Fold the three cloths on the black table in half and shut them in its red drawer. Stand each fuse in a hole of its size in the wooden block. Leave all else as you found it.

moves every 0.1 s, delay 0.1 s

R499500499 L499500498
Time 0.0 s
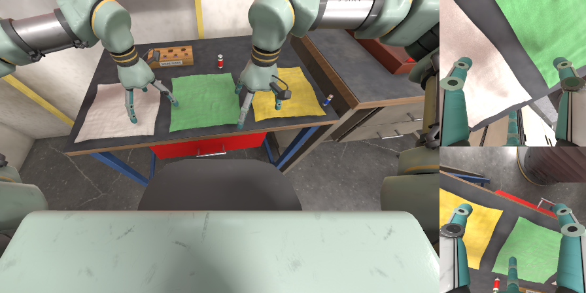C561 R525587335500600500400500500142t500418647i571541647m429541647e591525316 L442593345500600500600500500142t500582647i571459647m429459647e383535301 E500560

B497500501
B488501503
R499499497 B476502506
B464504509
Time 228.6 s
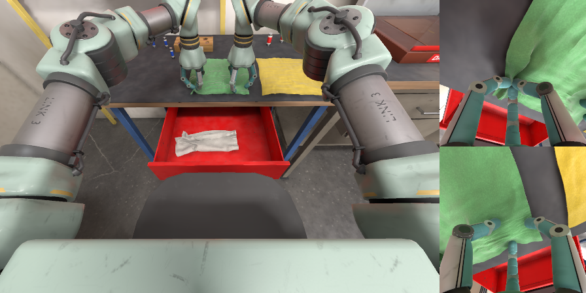C556 R517593387500600500550500413048t500468646i528515646m472515646e548531322 L475593385500600500550500587000t500507644i510494644m495497643e437535322 E500555

hold
Rm499502501
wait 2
Rt500504500i496498500m504498500
hold
R499504496t500504500
Rt500504500i499501500m505498500
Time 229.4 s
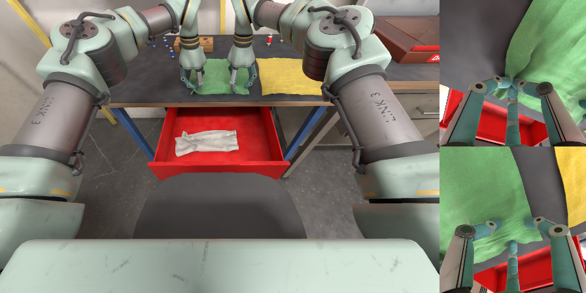C556 R517593387500600500550500413045t500471646i528515647m473515647e548531322 L475593385500600500550500587000t500507644i510494644m495497643e437535323 E500555

R499503496t500504500m505498500
Rt500502500i495498499m505498499
Rt500501500i496499500m501500500
Ri495498500 L499501496
Ri495498500
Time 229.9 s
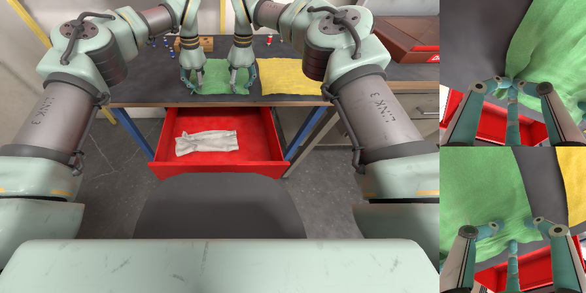C556 R517593387500600500550500413041t500475646i527515647m474515647e548531322 L475593385500600500550500587000t500507644i510494644m495497643e437535323 E500555

hold
Ri497499499
Rt500503499i495497498m506497498
Rt500500501i496498500m504498500
Rt500501500i497499499m504498499
R500503497t500504499i494497498m508495498
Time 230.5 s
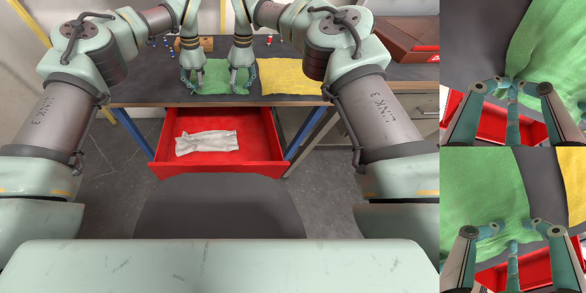C556 R516593386500600500550500413037t500477646i523513646m475515646e548531322 L475593385500600500550500587000t500507644i510494644m495497643e437535322 E500555

Rt500501500i499500500m502499500
Rt500503499i496498499m505497498
R501503497t500505498i493496498m509494497
R501504497t500507497i492495497m510493496
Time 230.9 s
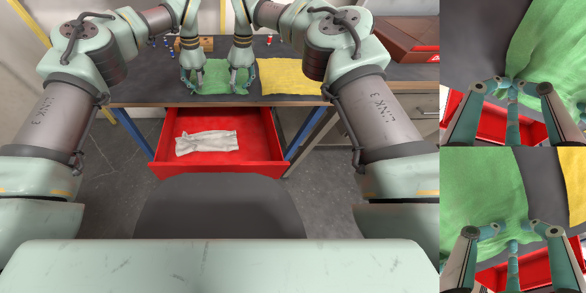C556 R516593387500600500550500413033t500478646i521512645m476514646e548531322 L475593385500600500550500587000t500507644i510494644m495497643e437535323 E500555

R500503497
R499503496t500502500i497498499m504498499
Rt500500501i500500501m499501501
R498503495t500498502i502501502m497502502
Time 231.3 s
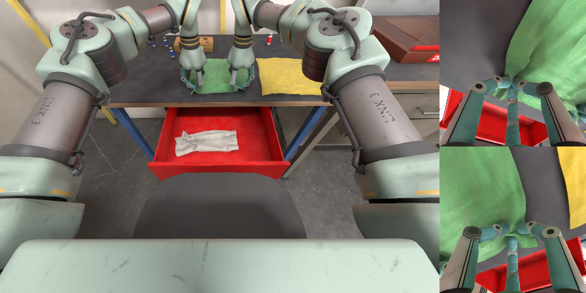C556 R517594387500600500550500413017t500484643i514508643m485508643e548532322 L475593385500600500550500587000t500507644i510494644m495497643e437535322 E500555

Ri503501502
R498504495m497502502
Ri504502502m497502502
Rt500497502
Rm496502502
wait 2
Rt500500501i500500501m500500501
R498504495t500503499i496497499m504498499
R497504495t500505499i495496498m506497498
Ri494496497
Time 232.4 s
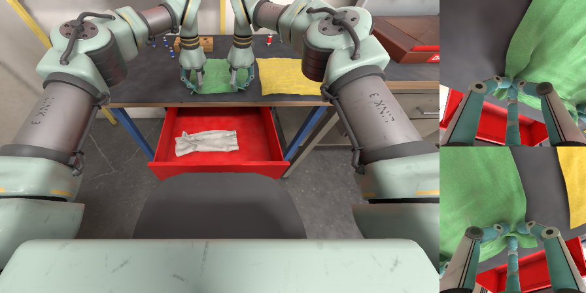C556 R516594387500600501549501413017t500485645i514509644m484509644e547532322 L475593385500600500550500587000t500507644i510494644m495497643e436535322 E500555

R497503495t500504499m505497498
Rt500504499i497498499
Ri498499500
Ri498499500
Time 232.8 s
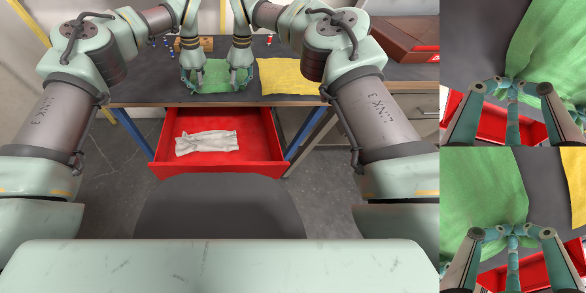C556 R516594387500600501550501413006t500489644i509505642m490506642e547532322 L475593385500600500550500587000t500507644i510494644m495497643e437535322 E500555

Rt500503500m502498500
hold
Rm501499500
Rt500502500i500500501m500500501
hold
Rt500506497i494497497m506496497
R499502494t500512494i488493492m512493492
R499501494
Ri488493493
R500501494m511493493
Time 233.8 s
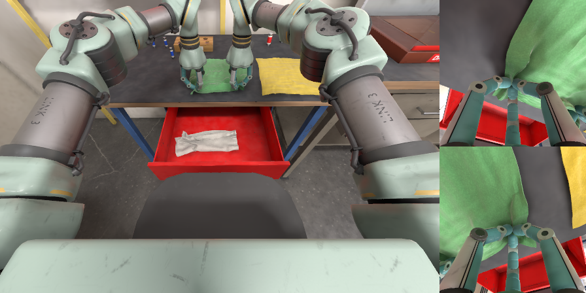C556 R516594387500600501550501413003t500491644i508505643m492506643e547532322 L475593385500600500550500587000t500507644i510494644m495497643e436535322 E500555

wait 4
R500497494 L498496496
R500491492 L498490496
R500483490 L497482496
R500475488499500500500t500511494 L497476495
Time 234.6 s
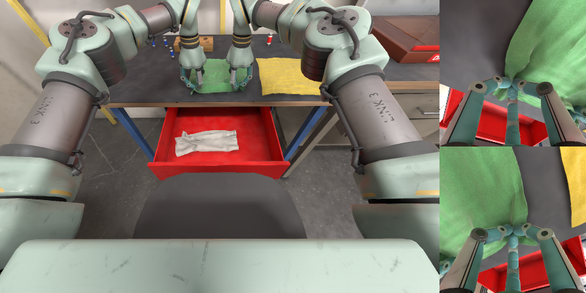C556 R516593386500600500550500413003t500491644i507505643m492506643e547531321 L475592385500600500550500587000t500507644i510494644m495497643e437534322 E500555

R501469487 L497471492
R501466485 L498467489
R501464483 L498465484
R500464482 L498464481
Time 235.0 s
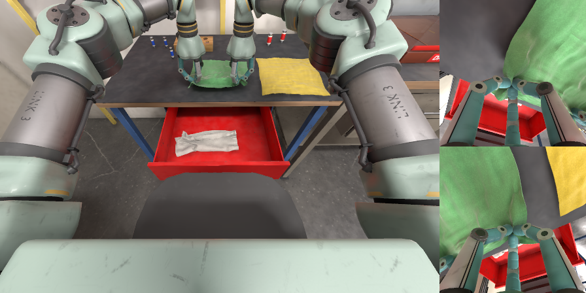C556 R516584384500600499550500413003t500491644i507505643m492506643e549525320 L474584384500600500550500587000t500507644i510494644m495497643e437529321 E500555

R500464481 L498465478
R500466480 L499467477
R501466478 L500467476
R501467475 L500468475
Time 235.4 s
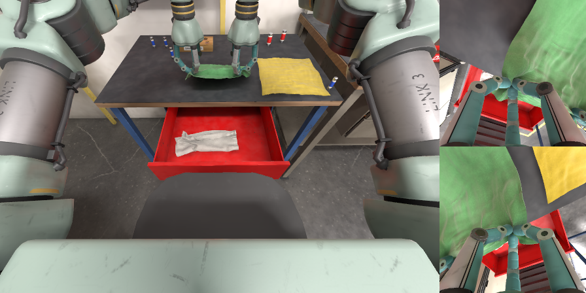C556 R516573379500600499550500413003t500491644i507505643m492506643e552517317 L474572379500600500550500587000t500507644i510494644m495497643e433521318 E500555

R502468473 L501469473
R502470471 L501470471
R502472469 L501472469
R503474468 L501475468500500500500
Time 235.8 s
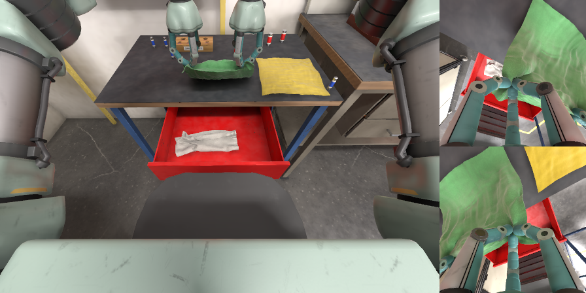C556 R517562372500600500550500413003t500491644i507505643m492506643e557509313 L475562372500600500550500587000t500507644i510494644m495497643e429514315 E500555

R504477467 L502477467
R504479467 L503480466
R505481465 L505482465
R506482464 L506483463
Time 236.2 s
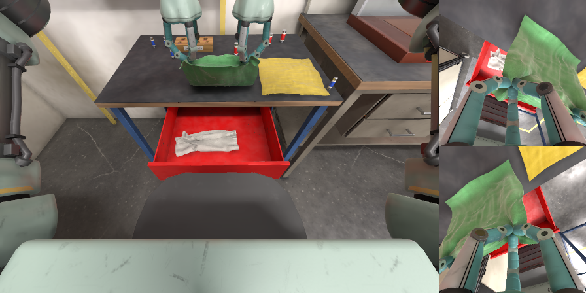C556 R518554362500600500550500413003t500491644i507505643m492506643e564502309 L476554362500600501550500587000t500507644i510494644m495497643e424508312 E500555

R507484462 L507485462
R508486461 L507487461
R509490461 L508490460
R509493461 L509494460e501501501
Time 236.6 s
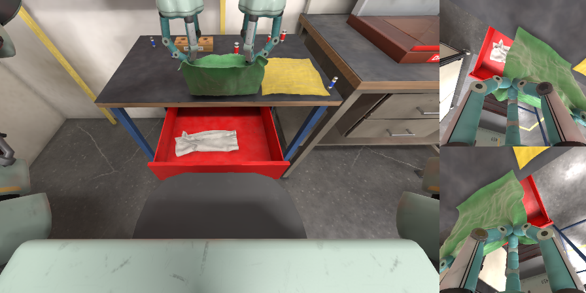C556 R520549351500600500550500413003t500491644i507505643m492506643e572497304 L479549351500600501550499587000t500507644i510494644m495497643e420505309 E500555

R510497461 L510497460
R511501460 L510501460
R511504460 L511505460
R512507460 L511508461
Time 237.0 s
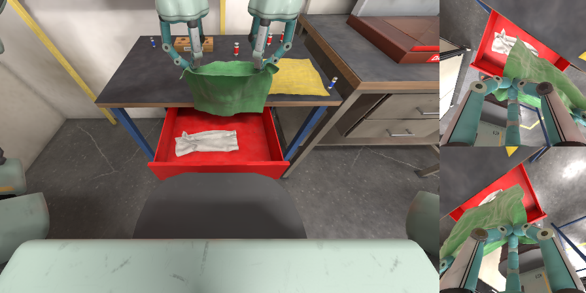C556 R524548339500600500550500413003t500491644i507505643m492506643e581495299 L482548339500600501550499587000t500507644i510494644m495497643e418504308 E500555

R510509462 L511510463
R509512465 L509512465
R507516469 L507516469
R505521472 L505522472
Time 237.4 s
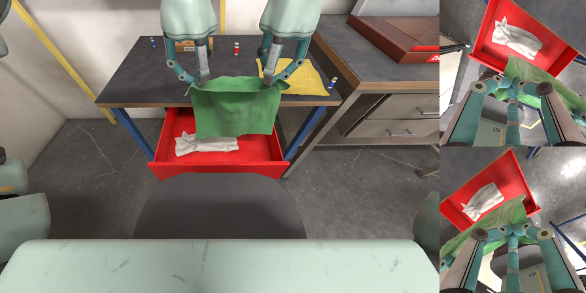C556 R528550327500600500550500413003t500491644i507505643m492506643e589496296 L486550327500600501550499587000t500507644i510494644m495497643e417506309 E500555

R504526476 L504526476
R502528480 L503529480
R501526485 L501526485
R500522489 L500522489
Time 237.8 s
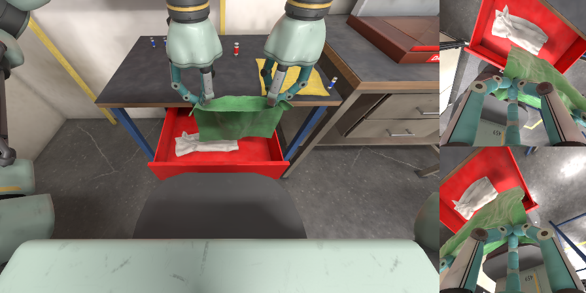C556 R529558319500600500550500413003t500491644i507505643m492506643e594500296 L487558319500600501550500587000t500507644i510494644m495497643e417511312 E500555

R500514493 L499514493
hold
hold
hold
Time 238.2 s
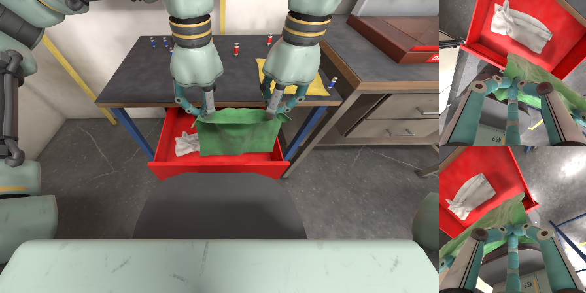C556 R530564317500600499550499413003t500491644i507505643m492506643e595503297 L488564317500600500550500587000t500507644i510494644m495497643e417515313 E500555

L499500498
hold
hold
R498499499501500500500
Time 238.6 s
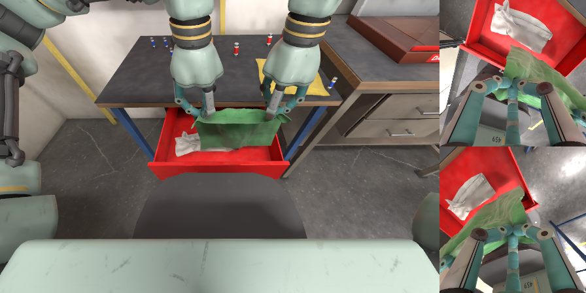C556 R530564317500600499550499413003t500491644i507505643m492506643e596503297 L488564317500600500550500587000t500507644i510494644m495497643e417515313 E500555

hold
hold
hold
hold
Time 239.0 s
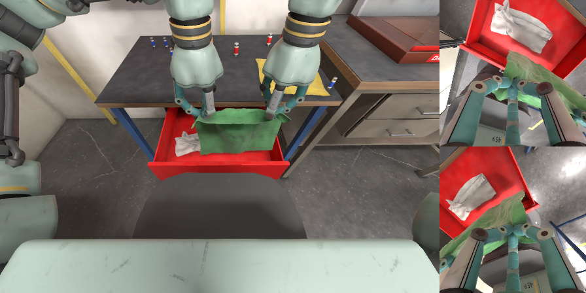C556 R530564317500600500550500413003t500491644i507505643m492506643e595503297 L488564317500600500550500587000t500507644i510494644m495497643e417515313 E500555

R499500498
hold
hold
hold
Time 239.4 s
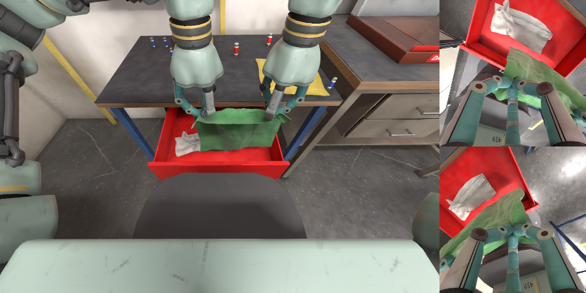C556 R530564317500600500550500413003t500491644i507505643m492506643e596503297 L488564317500600500550500587000t500507644i510494644m495497643e417515313 E500555

hold
hold
hold
hold
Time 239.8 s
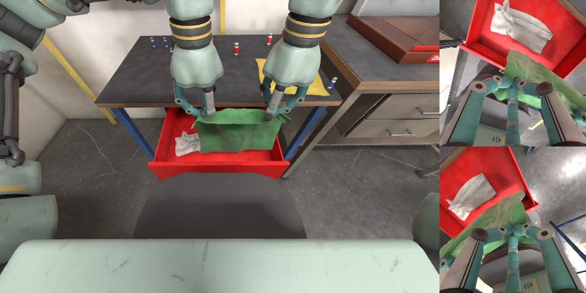C556 R530564317500600500550500413003t500491644i507505643m492506643e596503297 L488564317500600500550500587000t500507644i510494644m495497643e417515313 E500555

hold
hold
hold
hold
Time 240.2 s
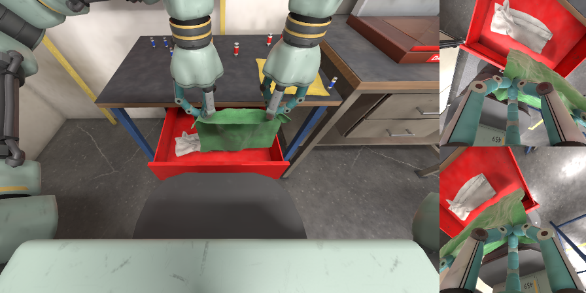C556 R530564317500600500550500413003t500491644i507505643m492506643e596503297 L488564317500600500550500587000t500507644i510494644m495497643e417515313 E500555

hold
hold
hold
hold
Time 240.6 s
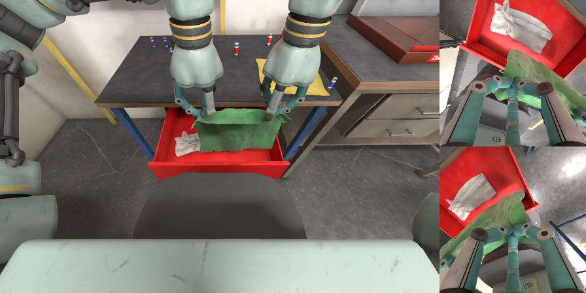C556 R530564317500600500550500413003t500491644i507505643m492506643e596503297 L488564317500600500550500587000t500507644i510494644m495497643e417515313 E500555

hold
hold
hold
hold
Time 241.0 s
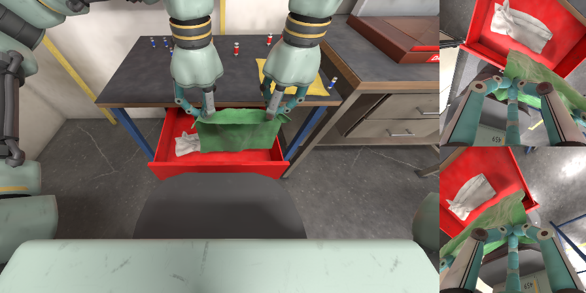C556 R530564317500600500550500413003t500491644i507505643m492506643e596503297 L488564317500600500550500587000t500507644i510494644m495497643e417515313 E500555

hold
hold
R497501496 L498501496
R496503494 L496503493
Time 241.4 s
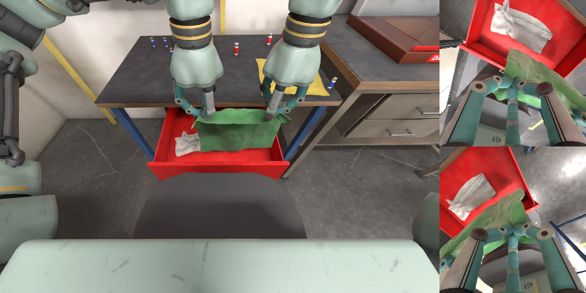C556 R530564317500600500550500413003t500491644i507505643m492506643e596503297 L488564317500600500550500587000t500507644i510494644m495497643e417515313 E500555

R494505490 L494505489
R492507487 L493507486
R491510484 L493510484
R492513483 L493512483
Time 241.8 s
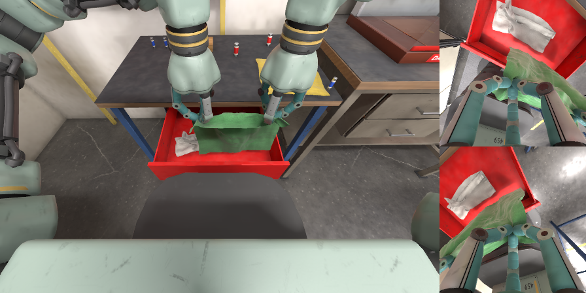C556 R528565314500600500550500413003t500491644i507505643m492506643e595504297 L486565314500600500550500587000t500507644i510494644m495497643e416516313 E500555

R493515484 L494514484
R494516485501500499500 L495516485
R495517487 L496518486
R496519488 L497520487
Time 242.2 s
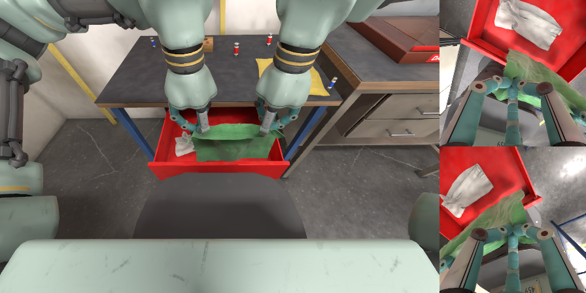C556 R527570309500600501550500413003t500491644i507505643m492506643e594505299 L485570309500600500550500587000t500507644i510494644m495497643e414519314 E500555

R497520490500500500500 L497520490
R498520493 L498521493
R498520499 L498520499
R498518505 L499519506
